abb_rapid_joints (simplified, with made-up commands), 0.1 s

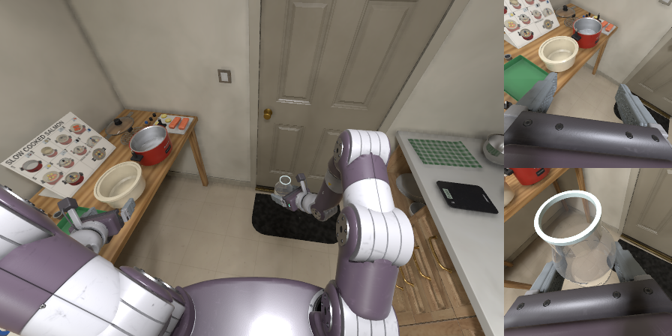R joints 8 41 24 117 139 55 -1, 499 -124 242, 67 46 -59, 57 -82 0, 72. L joints 64 -14 41 134 -57 -48 -162, 330 411 410, 82 26 -50, 30 -95 0, 94. Torso joints 926. Base. Head 0 49. Camera 23 -1 939, 66 0 -75, 0 -100 0
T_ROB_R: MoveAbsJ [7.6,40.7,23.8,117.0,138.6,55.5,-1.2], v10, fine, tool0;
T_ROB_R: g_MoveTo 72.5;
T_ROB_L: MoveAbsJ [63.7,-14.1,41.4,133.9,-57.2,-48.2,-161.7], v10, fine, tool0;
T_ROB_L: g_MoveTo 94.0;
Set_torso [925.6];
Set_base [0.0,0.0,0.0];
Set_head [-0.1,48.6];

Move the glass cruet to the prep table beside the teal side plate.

T_ROB_R: MoveAbsJ [7.8,40.9,23.7,116.9,138.3,55.4,-1.1], v500, fine, tool0;
T_ROB_R: g_MoveTo 59.0;
T_ROB_L: MoveAbsJ [63.3,-14.3,41.5,134.0,-56.9,-48.0,-161.8], v600, fine, tool0;
Set_base [-31.9,39.7,6.0];
